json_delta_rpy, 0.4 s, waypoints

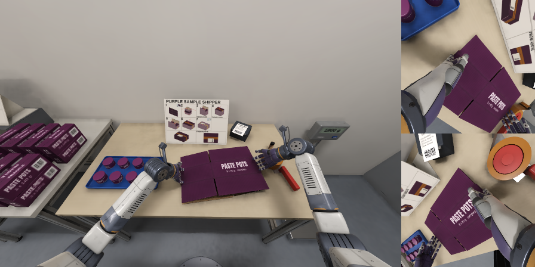R 543 -252 131, 2 93 -38, 41 -35 -84, 34, tips 55 104 74, 26 141 100, 4 164 87, -18 155 83, -40 122 85. L 504 37 99, 28 -89 -36, -31 -44 84, 34, tips 56 -104 74, 26 -141 100, 5 -165 85, -18 -155 82, -40 -122 85. Base. Head 0 43. Camera 130 0 688, 73 0 -68, 0 -100 0

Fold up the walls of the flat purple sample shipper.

{"right": {"position": {"x": 0.8, "y": -3.0, "z": 17.2}, "rotation": {"roll": 3.8, "pitch": 0.7, "yaw": 1.2}, "grip": 0.17, "thumb": {"thumb_x": 0.3, "thumb_y": 0.1, "thumb_z": -0.5}, "index": {"index_x": 0.3, "index_y": 2.8, "index_z": -3.8}, "middle": {"middle_x": 0.7, "middle_y": -19.0, "middle_z": 23.6}, "ring": {"ring_x": 1.5, "ring_y": -17.1, "ring_z": 21.5}}, "left": {"position": {"x": -2.8, "y": -13.7, "z": -1.8}, "rotation": {"roll": -6.7, "pitch": 0.1, "yaw": -1.9}, "grip": 0.18, "thumb": {"thumb_x": 0.4, "thumb_y": -0.1, "thumb_z": 0.2}, "index": {"index_x": 0.2, "index_y": -2.8, "index_z": -3.8}, "middle": {"middle_x": -5.0, "middle_y": 22.0, "middle_z": 26.5}, "ring": {"ring_x": -2.0, "ring_y": 20.2, "ring_z": 25.4}}, "head": {"pan": 0.1, "tilt": 0.0}}
